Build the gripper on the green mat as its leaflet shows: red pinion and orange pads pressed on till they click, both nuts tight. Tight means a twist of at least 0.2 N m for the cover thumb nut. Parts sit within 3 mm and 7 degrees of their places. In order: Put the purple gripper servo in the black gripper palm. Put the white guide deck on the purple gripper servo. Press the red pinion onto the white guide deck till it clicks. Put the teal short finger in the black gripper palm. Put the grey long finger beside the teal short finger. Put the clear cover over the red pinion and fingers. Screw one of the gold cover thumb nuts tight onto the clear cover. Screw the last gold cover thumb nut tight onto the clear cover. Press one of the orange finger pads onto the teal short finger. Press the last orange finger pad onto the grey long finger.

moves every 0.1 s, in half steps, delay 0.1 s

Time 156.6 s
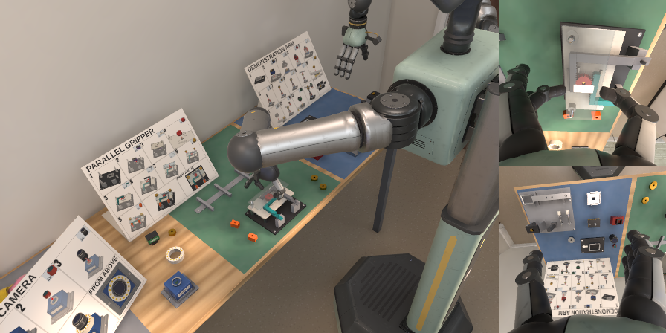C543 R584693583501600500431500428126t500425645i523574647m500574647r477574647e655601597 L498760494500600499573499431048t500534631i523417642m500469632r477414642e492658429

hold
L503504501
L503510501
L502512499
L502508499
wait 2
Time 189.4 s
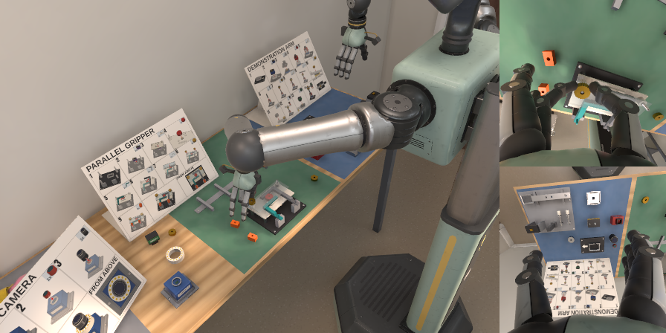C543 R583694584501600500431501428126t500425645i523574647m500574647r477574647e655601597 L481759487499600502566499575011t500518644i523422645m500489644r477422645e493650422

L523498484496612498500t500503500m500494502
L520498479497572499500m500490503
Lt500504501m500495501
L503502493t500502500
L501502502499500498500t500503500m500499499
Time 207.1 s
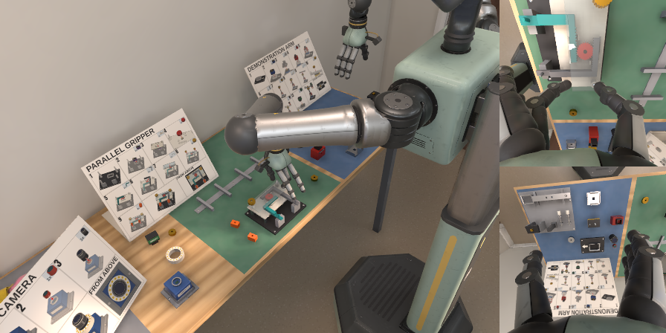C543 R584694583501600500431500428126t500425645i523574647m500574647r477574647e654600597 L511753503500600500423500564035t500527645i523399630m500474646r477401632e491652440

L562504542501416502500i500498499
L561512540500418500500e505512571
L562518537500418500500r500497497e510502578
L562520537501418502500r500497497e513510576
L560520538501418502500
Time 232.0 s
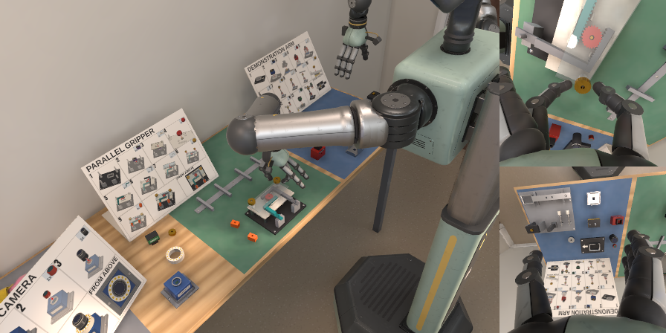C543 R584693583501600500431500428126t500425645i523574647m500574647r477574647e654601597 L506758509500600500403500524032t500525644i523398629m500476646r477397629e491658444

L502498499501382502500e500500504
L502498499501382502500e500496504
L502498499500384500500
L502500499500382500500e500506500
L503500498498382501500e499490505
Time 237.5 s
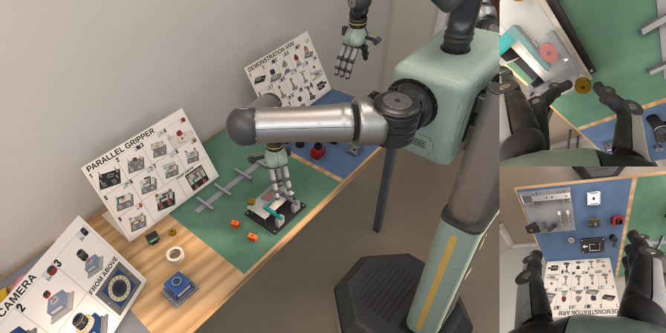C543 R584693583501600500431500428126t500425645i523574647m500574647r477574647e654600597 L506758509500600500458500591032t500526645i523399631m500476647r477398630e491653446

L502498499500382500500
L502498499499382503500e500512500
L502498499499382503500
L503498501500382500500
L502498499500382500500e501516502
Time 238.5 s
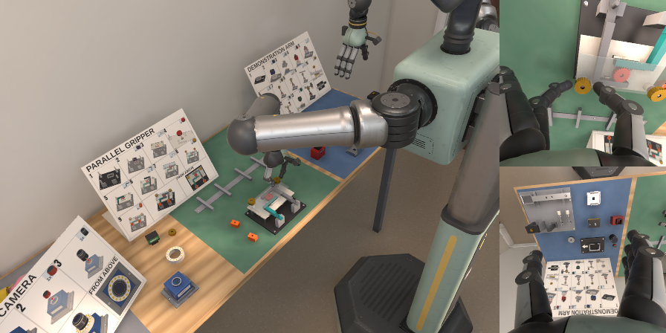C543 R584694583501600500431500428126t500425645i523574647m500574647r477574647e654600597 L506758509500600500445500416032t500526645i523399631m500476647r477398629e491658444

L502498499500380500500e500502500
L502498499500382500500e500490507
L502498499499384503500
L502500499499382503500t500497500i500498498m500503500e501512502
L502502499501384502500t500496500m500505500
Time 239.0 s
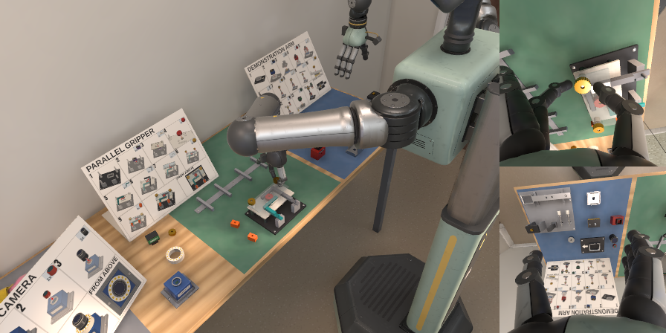C543 R584693583501600500431500428126t500425645i523574647m500574647r477574647e654600597 L506758509500600499562500421031t500525644i523399631m500477646r477398629e491659444

L502502499501410502500
L503502498500458500500t500496500m500504500
L502498499500516500500t500498500i500498498m500505499e500494507
L502498499500574500500t500490497i500501500m500517494r500504504
L502498499500608500500t500483493i500503503m500528487r500506505
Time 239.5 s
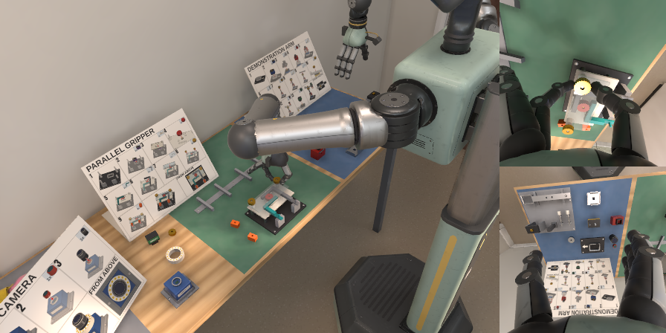C543 R584694583501600500431500428126t500425645i523574647m500574647r477574647e654600597 L506759509500600500573500431022t500521644i523401632m500482646r477398629e491660444

L502500499501618497500t500482492i500505504m500529486r500506505e499482505
L502498499501618497500t500482493i500505504m500527487r500506505
L503498498500618500500t500484494i500506504m500525489r500506505
L503498498500616500500i500505504r500507505
L502498499499618498500t500485495i500504503m500524490e500484512
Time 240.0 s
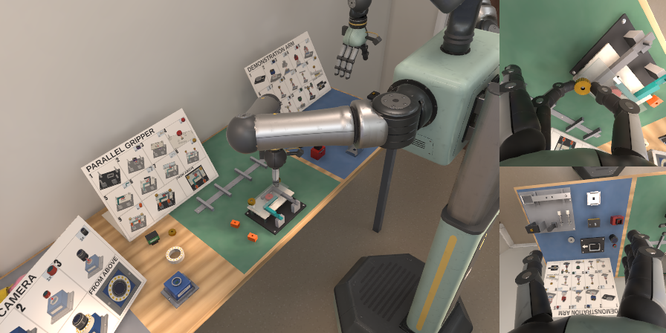C543 R584693583501600500431500428126t500425645i523574647m500574647r477574647e655601596 L506759509500600500471500404019t500519644i523409639m500482646r477408638e491656445

L502498499499620498500t500486495i500504503m500523490r500504502
L502498499500618500500i500502501r500505503
L502498499500618500500t500486495m500522491r500506503e500482512
L502498499499618498500t500487495m500521491r500506504
L502498499499616498500i500497498r500505503
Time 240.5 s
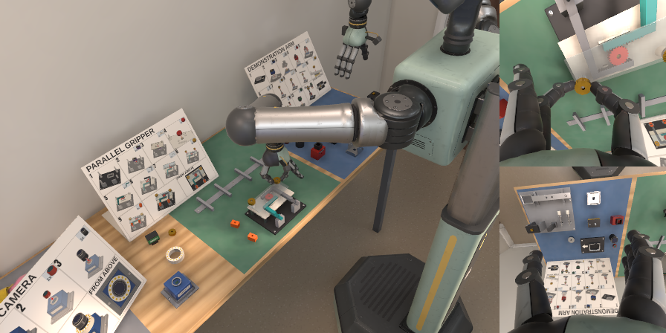C543 R584693583501600500431500428126t500425645i523574647m500574647r477574647e655601596 L506759509500600499401500487020t500520644i523416643m500482646r477416642e491651447

L501498497502616499500t500488496m500519493r500504502e501482506
L501500497502616499500m500519492r500501500
L501500497500618500500
L502500499500618500500t500487495r500501500e502484515
L502500499499618498500e500492507
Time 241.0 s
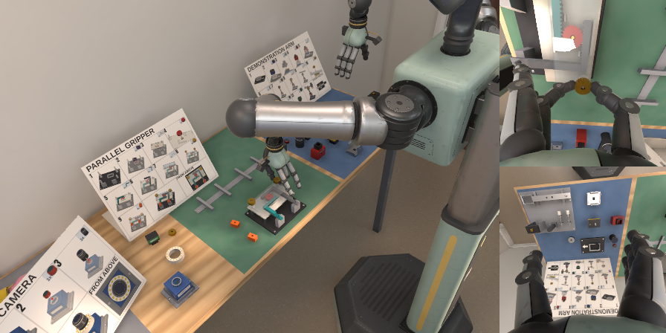C543 R584693583501600500431500428126t500425645i523574647m500574647r477574647e655601596 L506759509500600500444500583020t500520644i523414642m500483646r477419644e491647449

L502500499499618498500m500520492r500503501
L502498499500618500500e500502504
L502498499502620499500t500486495r500502501e500506500
L502498499501618497500
L502500499502618499500e500502500
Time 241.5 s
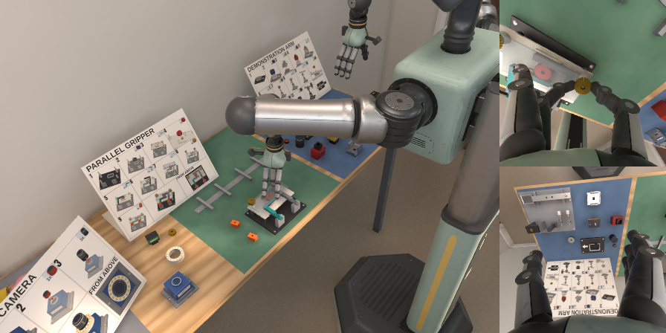C543 R584693583501600500431500428126t500425645i523574647m500574647r477574647e654600597 L506759509500600500550500586020t500520644i523414642m500483646r477422645e491646450

L502500499500620500500e499506498
L502498499500616500500t500493498i500498499m500510497
L502500499499618498500t500501500i500499500m500501500
L502500499501592497500m500499500
L502500499502544499500
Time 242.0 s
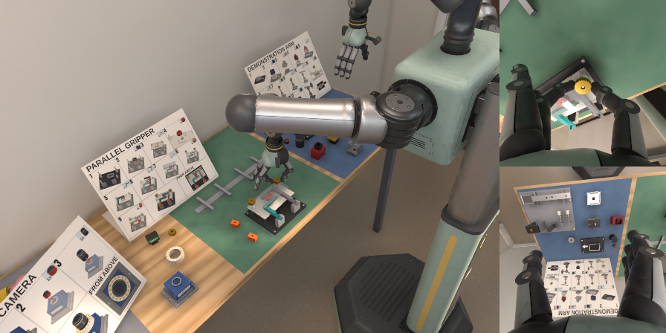C543 R584693583501600500431500428126t500425645i523574647m500574647r477574647e655601596 L506759509500600500600500499023t500521645i523414642m500481646r477423645e491645450

Lt500501500m500499500
Li500498499m500499500r500498499
Lt500503500m500497500
hold
L502496499500474500500i500497498r500496498
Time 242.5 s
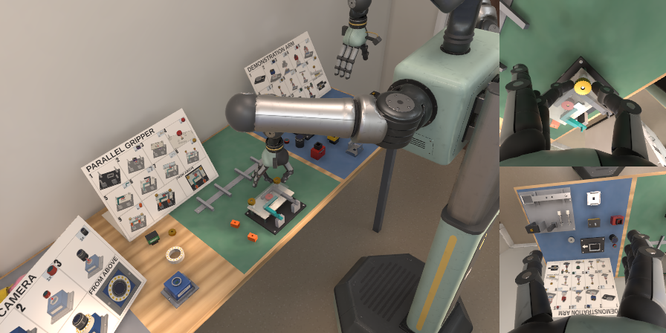C543 R584693583501600500431500428126t500425645i523574647m500574647r477574647e655601597 L506759509500600500600500494028t500524645i523413642m500478647r477421645e491645450

L502494499500426500500i500492495r500487493
L501494497500394500500m500499500r500484490e499510494
L502496499498386501500i500494495r500485490
L502498499498386501500i500490492r500488492
L503498501501386502500i500490492
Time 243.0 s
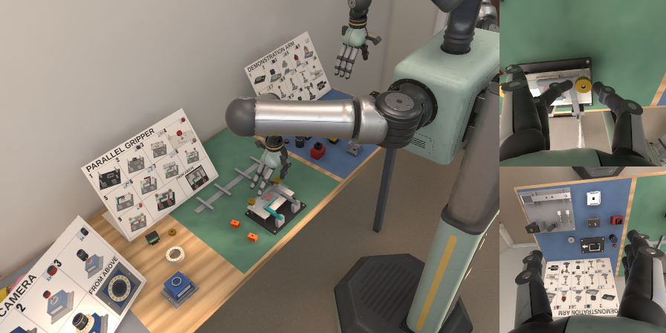C543 R584693583501600500431500428126t500425645i523574647m500574647r477574647e654600597 L506758509500600499573500568031t500525645i523408638m500477647r477405635e491647449

L502498499501386502500r500495496
L502498499499384503500e498516497
L502498499499384503500i500498498
L503500501500386500500r500499499e499514498
L502500499500386500500i500499499
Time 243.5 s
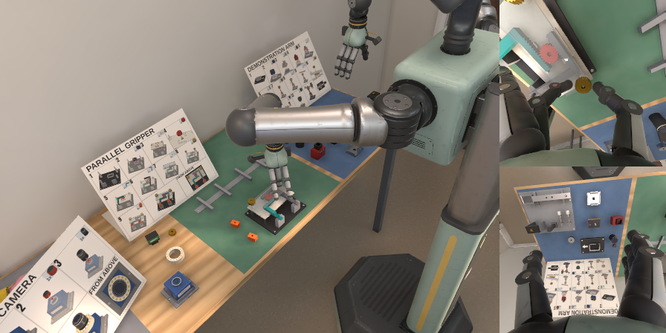C543 R584693583501600500431500428126t500425645i523574647m500574647r477574647e655601596 L506758509500600500472500596031t500525645i523399630m500476647r477398630e491652446

L502498499499386503500i500497498
L502498499499386503500
L502498499501386502500i500498498e501512502
L502498499500386500500i500499499
L502498499500386500500
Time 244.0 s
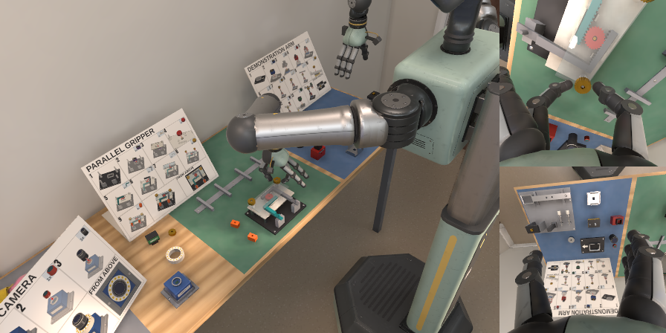C543 R584693583501600500431500428126t500425645i523574647m500574647r477574647e655600597 L506758509500600500402500520031t500525645i523397629m500476647r477398629e491656444

L502500499499386503500
L502498499499386503500e500504504
L502498499500386500500e500490507
L502498499500386500500
L502498499499386503500e500508500
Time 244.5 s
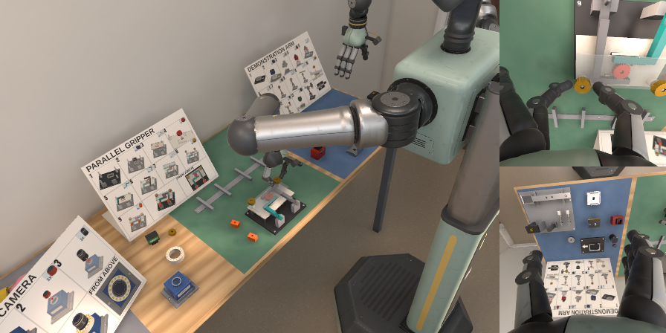C543 R584693583501600500431500428126t500425645i523574647m500574647r477574647e654600597 L506758509500600500438500422031t500525645i523397629m500476647r477398629e491658444

L502500499499384503500e499498503
L502500499501384502500t500497500m500504500e500492507
L503500498501386502500t500496500m500505500
L503502498500414500500t500496500m500505500
L502502499500456500500t500499500m500501500
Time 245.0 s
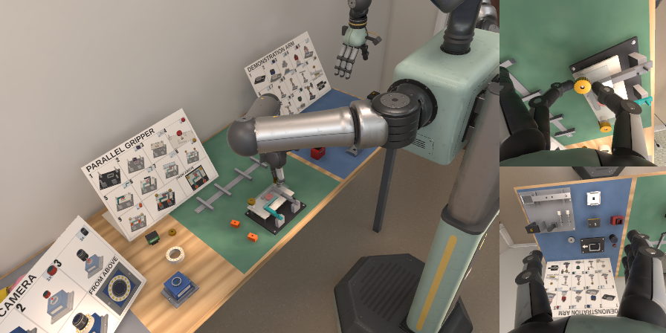C543 R584693583501600500431500428126t500425645i523574647m500574647r477574647e655601597 L506758509500600500539500408026t500523645i523397629m500479647r477398629e491659444

L502500499500512500500t500494498i500503502m500511496r500502502
L502500499500566500500t500487495i500506505m500523490r500506505e500490507
L502498499500596500500t500480491i500506505m500532484
L502498499499604498500t500481492i500506505r500506505
L503498498501604497500t500480492i500506505m500531485r500506505e500488507
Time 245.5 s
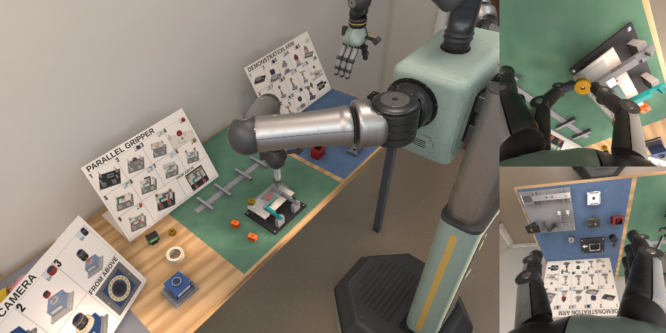C543 R584694583501600500431500428126t500425645i523574647m500574647r477574647e654600597 L506759509500600499488499401020t500520644i523403634m500483646r477403634e491658445

L501498497502604499500i500507505m500530485r500507505
L501498497500604500500t500481492i500507504m500529486r500507505
L502498499500604500500t500482493i500507504m500529486r500506504e500484512
L502498499499602498500t500483493i500507504m500528487r500506504
L502498499499602498500i500507504m500527487
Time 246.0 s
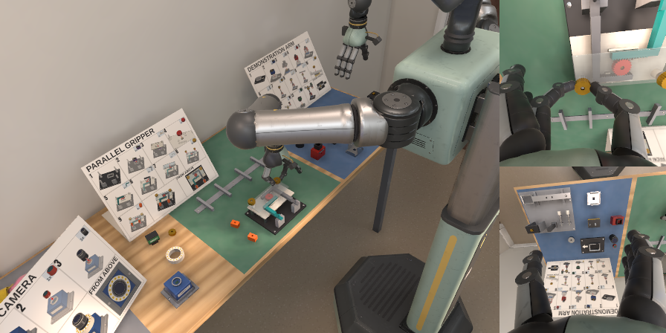C543 R584694583501600500431500428126t500425645i523574647m500574647r477574647e654600597 L506759509500600499410500456019t500519644i523414641m500483646r477412641e491654446

L502498499502604499500i500507504m500526488e500482507
L502498499502604499500t500484494i500507503m500525489
L502498499500604500500r500500499
L502498499500604500500
L502498499499604498500t500484494r500501500e501486509
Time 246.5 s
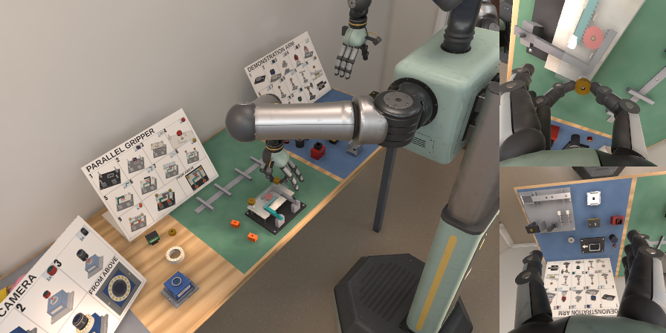C543 R584694583501600500431500428126t500425645i523574647m500574647r477574647e654600597 L506759509500600500414500551019t500520644i523423645m500483646r477416642e491650448

L502498499499604498500m500524490r500505502
L502498499500580500500r500506503e501484509
L502498499500538500500t500485494m500523490
Lr500503501
Lt500486495m500522491
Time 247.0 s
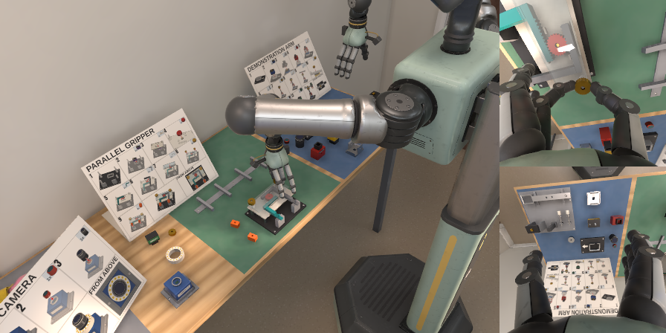C543 R584693583501600500431500428126t500425645i523574647m500574647r477574647e655600597 L506759509500600499455501589019t500520644i523423645m500483646r477421645e491647449

Lm500521491
Lt500493498m500511496
Lt500500499m500501500r500499500
Lt500501500m500499500
hold
Lt500501500m500499500
Li500498499m500499500r500499499
Lt500503500m500497500
Lm500496500
Lr500499500
Lt500499500m500497500
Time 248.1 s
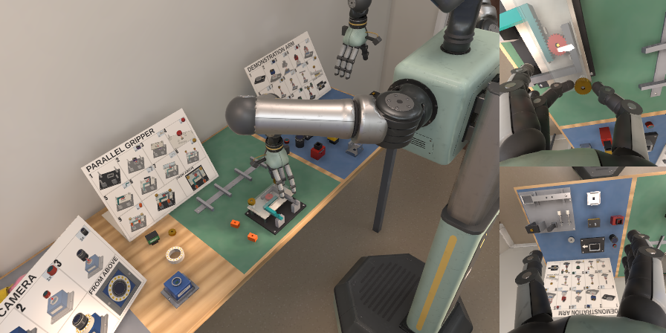C543 R584693583501600500431500428126t500425645i523574647m500574647r477574647e655600597 L506759509500600499455501589030t500525644i523421644m500477646r477420644e491647449

Lt500499500
L504498500
L507498500t500498501i500476485m500502501r500478485
Lt500496501m500507501
Lm500506500r500482487
Lt500499500m500506500
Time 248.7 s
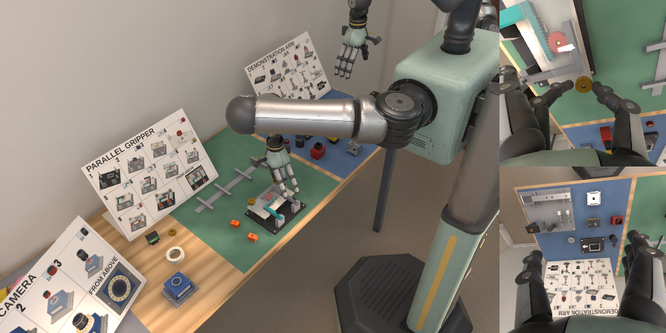C543 R584693583501600500431500428126t500425645i523574647m500574647r477574647e654600597 L507759509500600499455501589025t500522645i523401632m500480647r477402633e491647450

Lt500498499m500502499
Lt500486495i500501501m500520492r500502502
Lt500474488i500504504m500536480r500505504
Lt500466482i500507506m500545469r500506505
L502498499502526499500i500507506r500506505
L501498497502574499500t500470484i500507505m500542473r500506505e500510496
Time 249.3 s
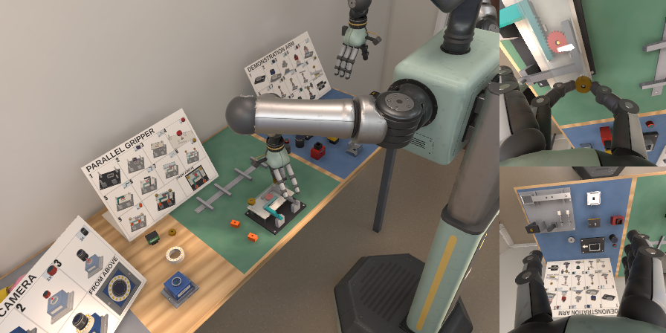C543 R584694583501600499431500428126t500425645i523574647m500574647r477574647e655600597 L507759510500600499457501590018t500519644i523402634m500484646r477403633e491647450

L498498497500606500500i500507505r500507505
L497498499500618500500t500469483m500544470r500507504
L498498501502592499500i500506504m500544471r500507504e500506500
L498498501502542499500i500505503r500507504
Lr500507504
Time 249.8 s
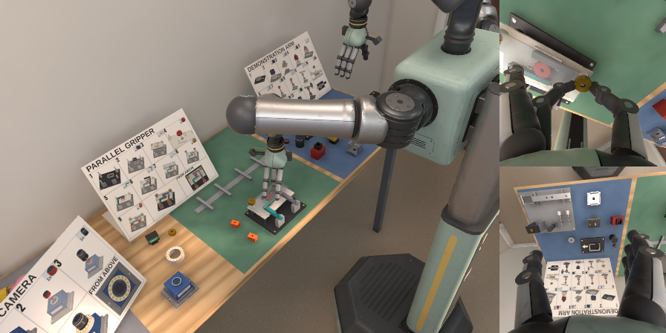C543 R584693583501600500431500428126t500425645i523574647m500574647r477574647e654600597 L507759509500600499536501593017t500518644i523411640m500484646r477412640e491647449

L499498503501502502500i500503502r500507504
Lt500470484i500503502r500507503
hold
Lt500484494i500501500m500525489r500501500
Lt500499500i500498499m500501500r500496498
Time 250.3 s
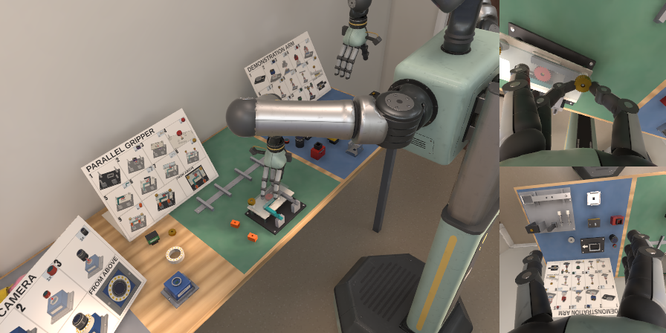C543 R584693583501600500431500428126t500425645i523574647m500574647r477574647e654600597 L507759509500600499541501591017t500518644i523416643m500484646r477422645e491648449

Lt500501500m500500501
L499498503m500500499r500497499
Lt500500499m500501499
Lt500501499m500501499
Lt500504500m500498500
Lt500504500
hold
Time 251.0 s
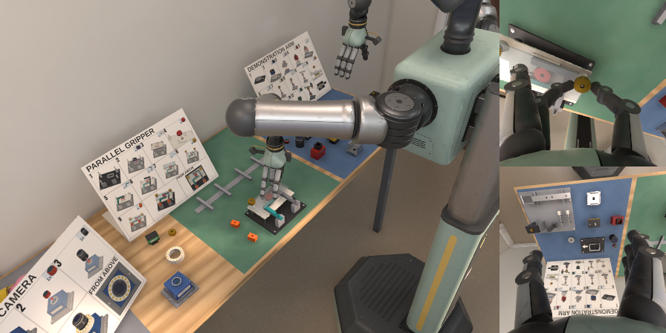C543 R584693583501600500431500428126t500425645i523574647m500574647r477574647e654600597 L507759509500600500541500591026t500522644i523414642m500479646r477418643e491648449

Lt500501500
L501498497500474500500m500499499
L499496498500426500500t500499500m500500499
L499494498501394502500i500498498r500497499
L499496498499382503500t500501501i500491494m500499501r500489493
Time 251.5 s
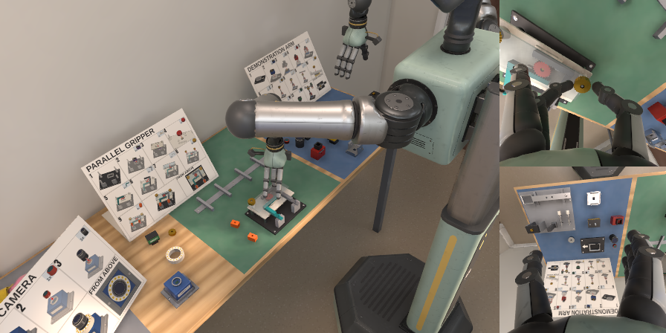C543 R584693583501600500431500428126t500425645i523574647m500574647r477574647e655600597 L506758509500600500505500600028t500524644i523414642m500478645r477418643e491650447

L501500497498382501500r500487491
L502502499501382502500i500491493r500487491e499516498
L503502501501410502500t500501500i500495496m500499500r500491493
L502500499500458500500i500496496r500494495
L502500499t500496500i500492493m500503500r500495496
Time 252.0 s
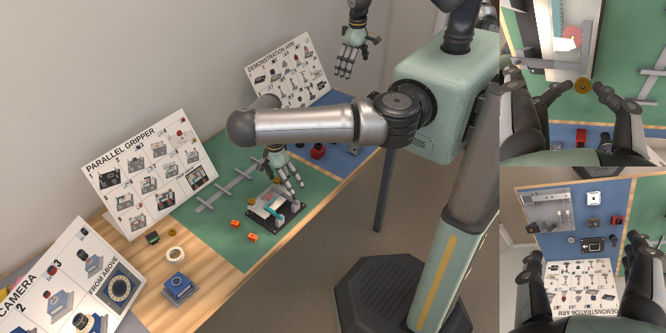C543 R584693583501600500431500428126t500425645i523574647m500574647r477574647e655600597 L506759509500600500423500564031t500525645i523406636m500477646r477403633e491654446

Lt500495500i500492493m500506500
Lt500495500m500509500
Lt500495500m500504500
Lt500499500m500500501
Lt500487495i500498498m500518493r500503502
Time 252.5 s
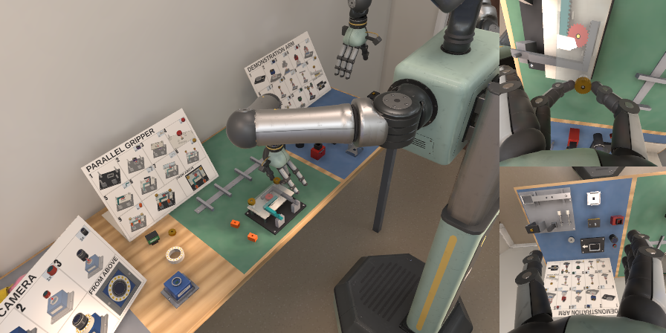C543 R584693583501600500431500428126t500425645i523574647m500574647r477574647e654600597 L506759509500600500420501560023t500521645i523401632m500481647r477397629e491654446

Lt500475488i500501501m500535481r500506505
Lt500467482i500504503m500545469r500506505
L502498499500528500500i500506504m500544470r500506505
L502498499500574500500i500506504m500544470r500506505
L502498499502606499500i500507504r500507505e500484507
L502496499502618499500i500507504r500507504
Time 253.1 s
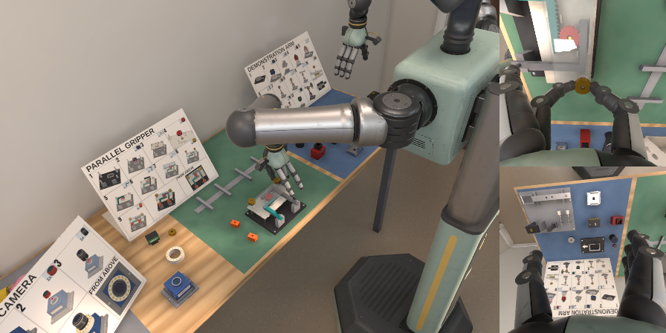C543 R584694583501600500431500428126t500425645i523574647m500574647r477574647e654600597 L506759509500600499438501579018t500519644i523407637m500483645r477405636e491653446

L502496499500616500500i500507504r500507504
L502498499500618500500i500507504r500507504e502482515
L502496499500590500500i500507504r500507504
L502496499500544500500i500507503r500507504
hold
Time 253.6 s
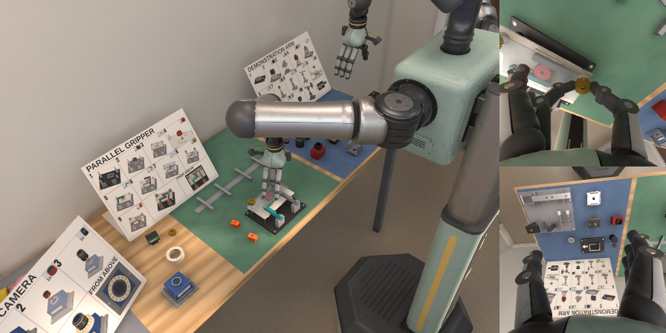C543 R584694583501600500431500428126t500425645i523574647m500574647r477574647e655601596 L506759509500600499540501592018t500519644i523418643m500483645r477417643e491648449

hold
hold
hold
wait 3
L502496499502548499500
L502496499501590497500
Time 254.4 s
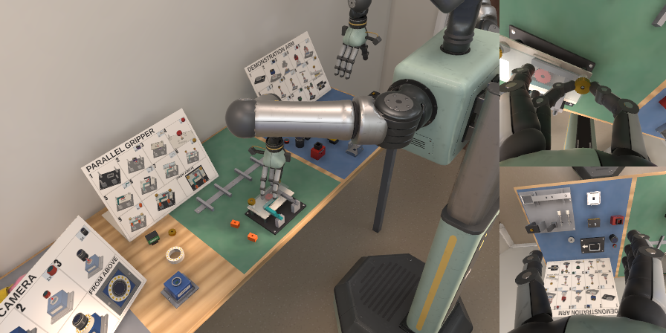C543 R584693583501600500431500428126t500425645i523574647m500574647r477574647e655601596 L506759509500600499545501589018t500519644i523422645m500483645r477421645e491648449

L502496499500566500500
hold
hold
hold
L502496499501546497500e500502500
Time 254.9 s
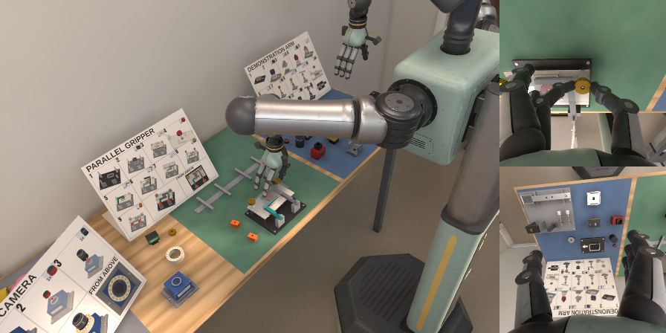C543 R584693583501600500431500428126t500425645i523574647m500574647r477574647e655601596 L506759509500600500575500566018t500519644i523422645m500483645r477421645e491647449

L502496499501582497500
L502496499500560500500
L502496499500522500500
hold
hold
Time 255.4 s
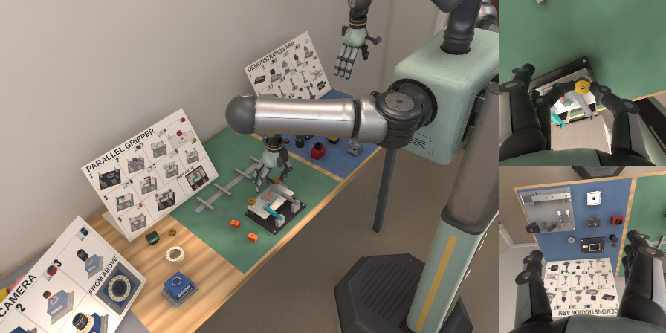C543 R584694583501600500431500428126t500425645i523574647m500574647r477574647e654600597 L506759509500600499595500531018t500519644i523422645m500483645r477421645e491646450

L502496499500544500500
L502496499500580500500
L502496499502556499500
L502496496500522500500
hold
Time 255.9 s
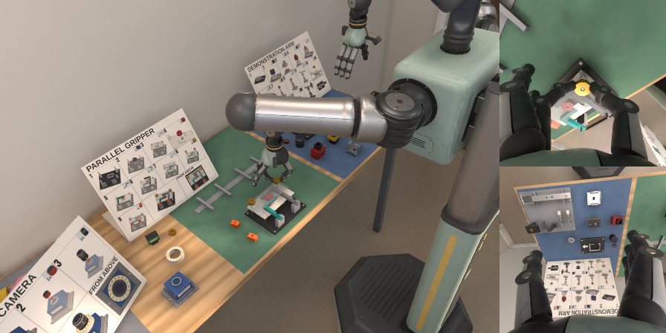C543 R584694584501600499431500428126t500425645i523574647m500574647r477574647e655600597 L506759510500600500600500493018t500519644i523422645m500483645r477421645e491645451

hold
Lt500476488m500535480r500501500
Lt500491497m500513495
Lt500501500m500500501r500499500
Lm500499500r500499500
hold
Lt500500499
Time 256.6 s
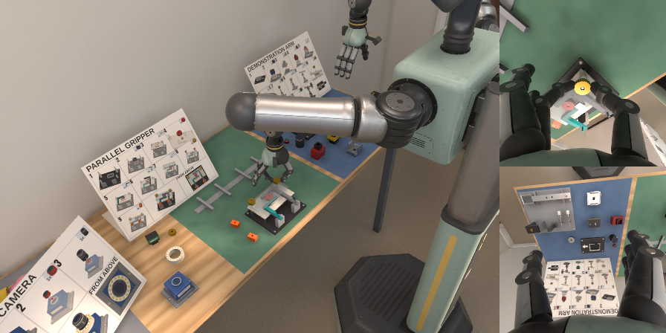C543 R584693583501600500431500428126t500425645i523574647m500574647r477574647e655600597 L506759510500600500600500492023t500521645i523422645m500481646r477420645e491645450

L501498497t500502499i500498499m500499499r500499499
Lt500503499m500498499
Lt500503500
Lt500502500
L502498499500492500500t500501501i500490495m500499501r500489494
L502496499500450500500t500501501i500487493m500499501r500484491
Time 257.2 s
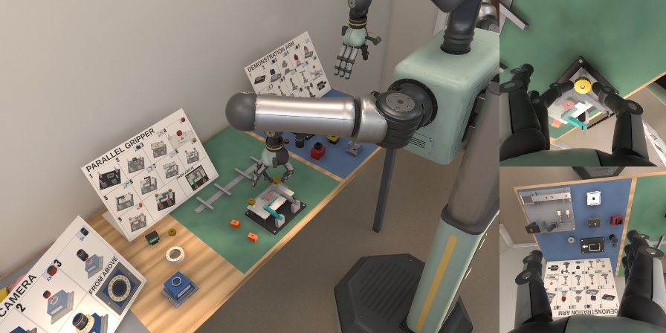C543 R584694583501600500431500428126t500425645i523574647m500574647r477574647e654600597 L506758509500600500600500493028t500524644i523420644m500478645r477419644e491645450

L503494498500406500500t500501501i500483490m500499501r500485490
L503496498501386502500m500499500r500489492
L503500498501382502500t500501500i500490493m500499500r500492494
L502502499501382502500i500494495
L500502500498390501500r500498498
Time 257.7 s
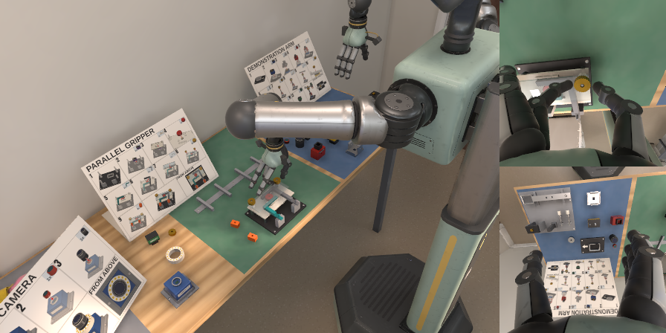C543 R584693583501600500431500428126t500425645i523574647m500574647r477574647e654600597 L507758509500600500574500568031t500525645i523401633m500477646r477400632e491649447

L502502499498434501500i500498498r500498498e499506505
L503500501500478500500t500498500m500501500
Lt500495500m500505500
L503498498500500500500t500492500m500508500
Lt500495500m500504500
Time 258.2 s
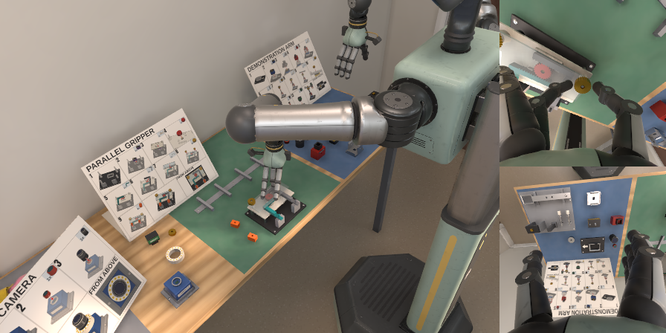C543 R584694583501600500431500428126t500425645i523574647m500574647r477574647e654600597 L506759509500600500529500596027t500523645i523400631m500479646r477400632e491651447

L502498499t500495500m500504500
Lt500489496i500499499m500517493r500499499
Lt500477489i500502502m500535481r500502501
Lt500468482i500505504m500545469r500505504
L502498499500506500500i500507505m500544470r500506505
L502498499500534500500i500507505m500545470r500504503
